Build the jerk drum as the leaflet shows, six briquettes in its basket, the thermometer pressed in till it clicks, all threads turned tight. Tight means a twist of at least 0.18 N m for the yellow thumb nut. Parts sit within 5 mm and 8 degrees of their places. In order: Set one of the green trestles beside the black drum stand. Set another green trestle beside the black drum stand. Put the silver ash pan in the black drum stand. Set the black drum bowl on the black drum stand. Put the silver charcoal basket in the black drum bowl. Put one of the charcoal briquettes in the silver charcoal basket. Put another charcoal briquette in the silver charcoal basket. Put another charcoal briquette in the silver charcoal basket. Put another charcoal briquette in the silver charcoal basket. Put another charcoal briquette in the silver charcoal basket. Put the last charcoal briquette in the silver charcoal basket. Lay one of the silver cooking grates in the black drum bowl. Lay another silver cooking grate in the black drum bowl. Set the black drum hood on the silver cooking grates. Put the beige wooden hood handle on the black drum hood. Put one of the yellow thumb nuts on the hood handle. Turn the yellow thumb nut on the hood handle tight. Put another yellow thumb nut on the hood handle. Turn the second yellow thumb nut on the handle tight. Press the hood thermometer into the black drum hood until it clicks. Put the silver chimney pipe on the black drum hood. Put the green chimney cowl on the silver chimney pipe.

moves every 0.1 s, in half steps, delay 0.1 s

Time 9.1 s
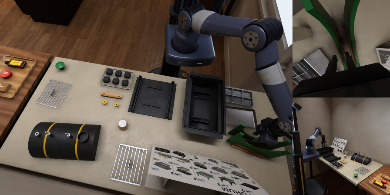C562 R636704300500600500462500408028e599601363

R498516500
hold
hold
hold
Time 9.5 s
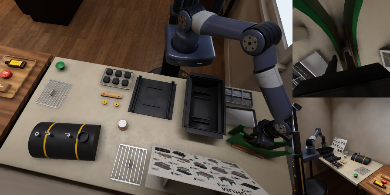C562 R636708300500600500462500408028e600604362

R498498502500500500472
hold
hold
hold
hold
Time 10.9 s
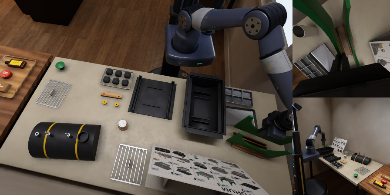C562 R634685302500600500459500409007e596589368

R432438555500524500500
R419456560500526500500
R413472561500526500500
R411480559502526500500
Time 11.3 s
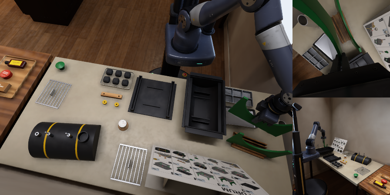C562 R620672313500600499444499417007e586572380

R408488556502524500500
R404492552500522500500
R403494550500522500500
R401496549500520502500
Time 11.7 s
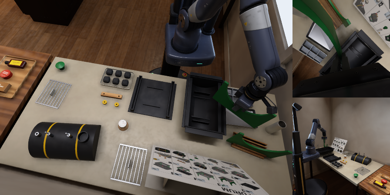C562 R600670325500600500429500429007e575562390

R399498545500518502500
R400498543500518500500
R400500541500518500500
R398500541500518502500
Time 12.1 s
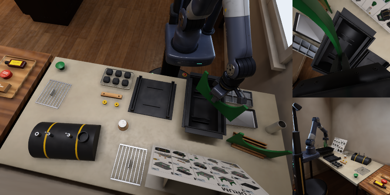C562 R578670335500600500419500441007e566556399

R398502539500518502500
R398504537500518500500
R398504535500518500500
R398506535502518502500
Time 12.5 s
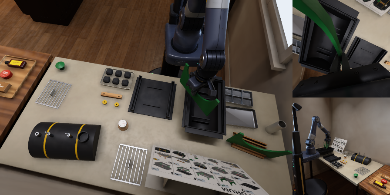C562 R556671344500600499412500453007e558553405

R399508535502518502500
R398510535500520500500
R397512533498520500500
R398516535500520502500
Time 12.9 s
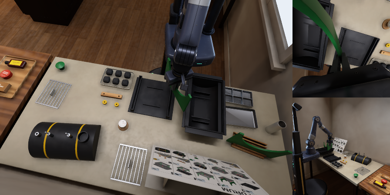C562 R534673352501600500406501466007e550553407

R398520535500522502500
R399524535500524502500
R403528534500526502500
R403534534500530500500
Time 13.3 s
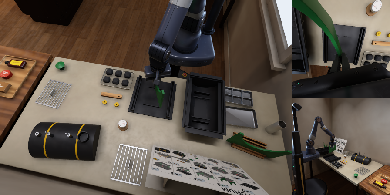C562 R512678359500600500402500483007e540555406

R405542534500532500500
R413552533502532502500
R429556529502530502500
R450556520500524500500
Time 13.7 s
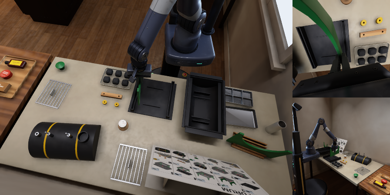C562 R492688367500600500400500507007e526561403

R471546510498516502500
R488524503500506502500
R498506500
R500500500500500500500
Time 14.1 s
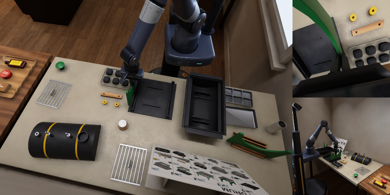C562 R485698370500600500402500519007e517567399

hold
hold
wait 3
R504498500
hold
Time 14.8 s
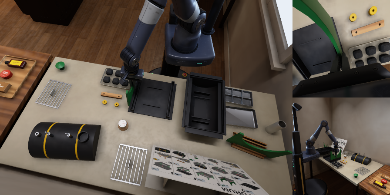C562 R484698370500600500402500519007e517567399

hold
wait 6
R502496500
R506498497498500500500
R508500497
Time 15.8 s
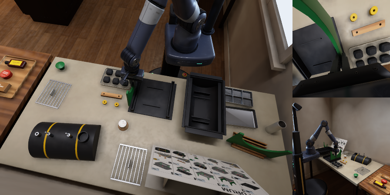C562 R485698370500600500402500519007e517567399

R507500495496500500500
R509502495
R509500495498500500500
R507500495498502500500
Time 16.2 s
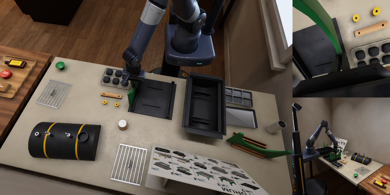C562 R487699368500600498402500519007e518567398

R507500495496502500500
R508502497
R504504500
R502506500
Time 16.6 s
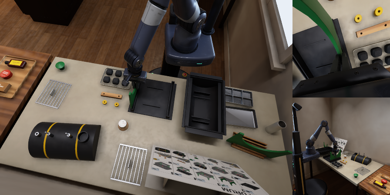C562 R488700367499600496402500520007e518567398

R502502500
R504498500
R506498499
hold
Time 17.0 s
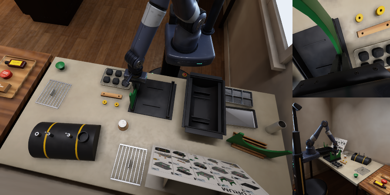C562 R489701367499600496402500520007e517568397

R502500502
R501500506
R501500508
R501500508
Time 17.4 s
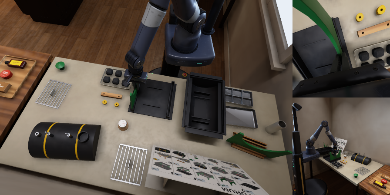C562 R489702368499600496402500520007e517568397

R501500508
R501502508502500498500
R500504504504500498500
R502508502506500499500
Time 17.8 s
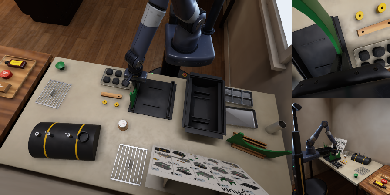C562 R489702368500600496402501520007e517568397

R502508502506500499500
R500508500504500500500
R500508500
R500506500502500500500
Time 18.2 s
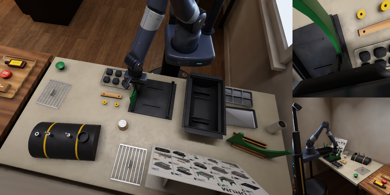C562 R489705368501600500402501520007e516570395

R500506500
R500506500
R500506500
R500506500
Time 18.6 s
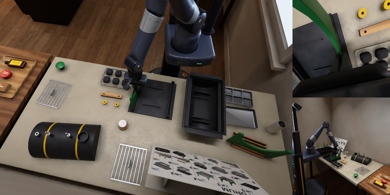C562 R489707368501600501402501520007e514572393

R502506500
R502506500
R500504502
R500500502
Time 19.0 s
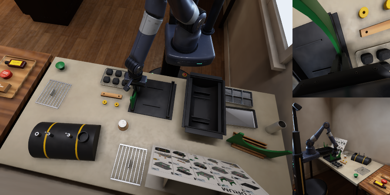C562 R489709368501600501402501520007e513573392

hold
hold
R500502500500500500518
hold
hold
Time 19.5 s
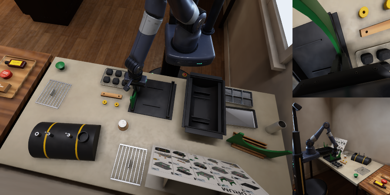C562 R489709368501600501402501520012e513573392

hold
hold
hold
R502490502
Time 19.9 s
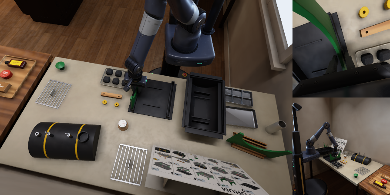C562 R489709368501600501402501520025e513574392

R502468502
R500442500
R498416500500498500500
R500400500500496500500
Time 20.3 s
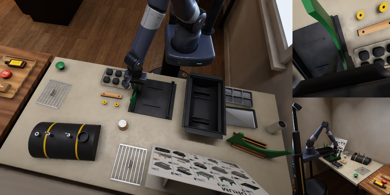C562 R489700368501600501402501520025e517569395

R504394498500492500500
R513400492500486500503
R534408482500476500500
R555418469500468500500
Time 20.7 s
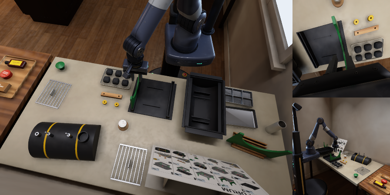C562 R491678367500600500401500511028e529558406

R570434461500466500500
R579448458500464500500
R583458457500464498500
R589464455500466498500
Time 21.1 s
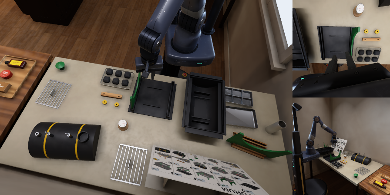C562 R507664358500600500401500484028e542553412

R591472454500468500500
R591480454500468500500
R593484454500470498500
R595488452500470498500
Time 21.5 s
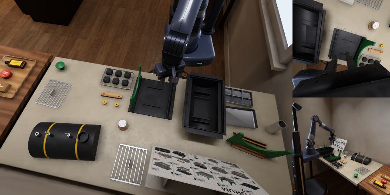C562 R527658348499600501408500460028e550551413

R595494454500472498500
R595498456498474498500
R597504456500474498500
R597506454500476498500
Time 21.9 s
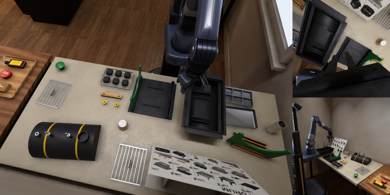C562 R549657338500600500419500442028e555552409

R593510456500478498500
R594512458498478500500
R595516456498478500500
R595518456500480498500
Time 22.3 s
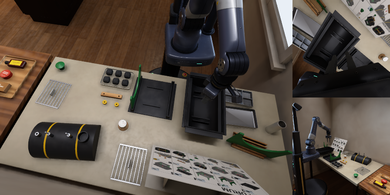C562 R570659328499600500430499428028e561555400

R594520458500482498500
R594522458500482498500
R594524458500482498500
R592524460498482498500
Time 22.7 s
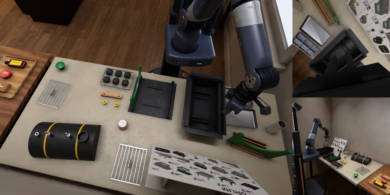C562 R591664318499600501441500419028e570561389

R594526460498482498500
R592528460500484500500
R590530461500484500500
R586532461498484498500
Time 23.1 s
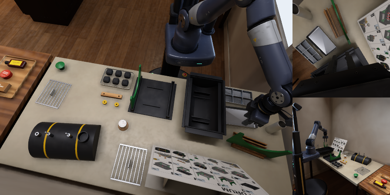C562 R612670309499600501453500412028e581571379

R576532466498486498500
R563530474500490498500
R536522485500494498500
R515512494
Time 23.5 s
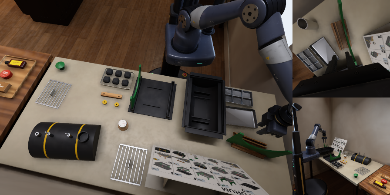C562 R628677302500600500461500408028e591583371

R504502500
hold
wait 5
R496498502
R494496503
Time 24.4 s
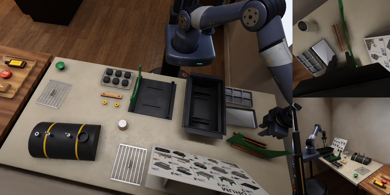C562 R629678301500600500462500408028e592585370

hold
hold
hold
R502512484
R508530465
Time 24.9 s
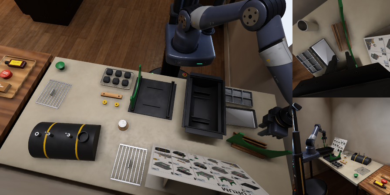C562 R629678301500600500462500408028e592585370

R512546450500498502500
R512550448
R506554467500500500500
R501554488
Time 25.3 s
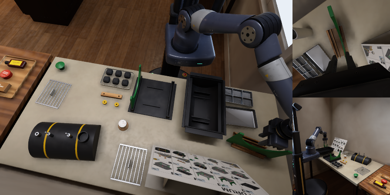C562 R631687292499600500462500407028e595599362

R500554498
R498556500
R498554502
R498548502
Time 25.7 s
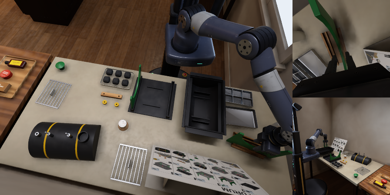C562 R632700290499600501462500407028e597607358

R498534502
R498516502
hold
hold
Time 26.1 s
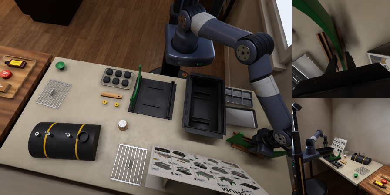C562 R632708290499600500462500407028e597612357

R498498500
hold
R498498502500500500471
hold
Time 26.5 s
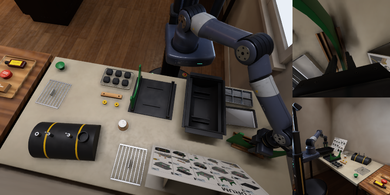C562 R632708290499600500462500407028e597612357

hold
hold
hold
hold
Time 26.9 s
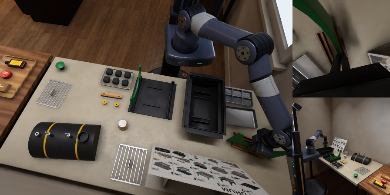C562 R632708290499600500462500407007e597612357

R498494500
R498474500
R498450502500502500500
R499426504500510498500
R495410507500520498500
R486400514500528500500
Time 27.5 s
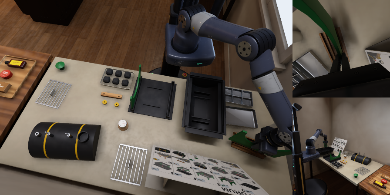C562 R632700290500600501459500409007e596607359

R477400525500534500500
R462410539500536500500
R450424549500534500500
R437440558500532500500
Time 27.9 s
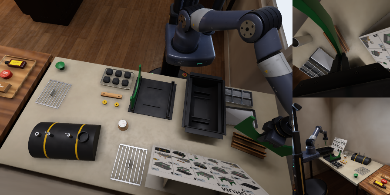C562 R627679295500600500438500421007e592590366

R427454561500532500500
R417464563500532500500
R415470561500530500500
R413476559500530500500
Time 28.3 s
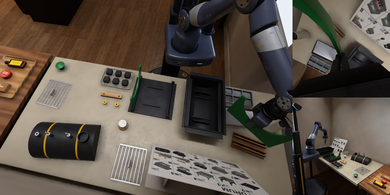C562 R611669308500600500421500439007e582573378

R412480557502530500500
R410484557502532502500
R410488557500532502500
R410492555500530500500
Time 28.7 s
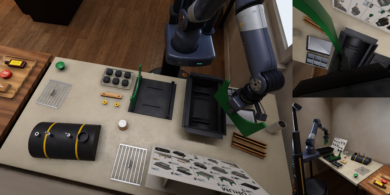C562 R592665320500600500408500460007e572562389

R408496556500530500500
R410502555500530500500
R412508555500528500500
R412516555500526502500
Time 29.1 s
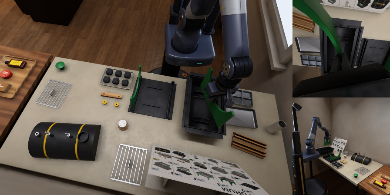C562 R573665332501600500402501483007e563556399

R414524555500524502500
R418532554500522500500
R420538554500522500500
R426548554500520502500
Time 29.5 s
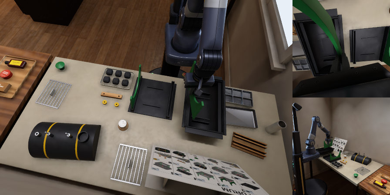C562 R554671344501600500400501502007e557553405

R432558551500518502500
R439566544500514500500
R448572539500510500500
R465570528500506502500
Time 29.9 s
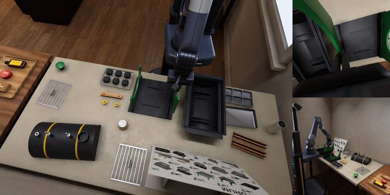C562 R539684355500600499401501516007e550555401

R480558517500504502500
R491536507
R498514502
R500502500
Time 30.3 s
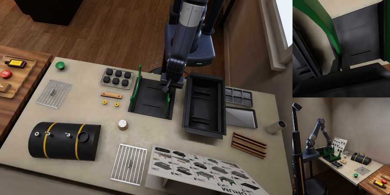C562 R533697359500600500402500519007e544561391

hold
R500498500
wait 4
R502498500
hold
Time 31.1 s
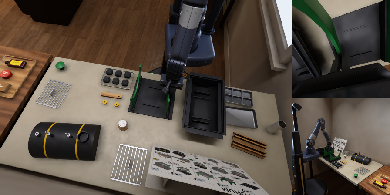C562 R533698359500600500402500519007e543561390

hold
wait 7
R504498500
R508500497498500500500
R510500497
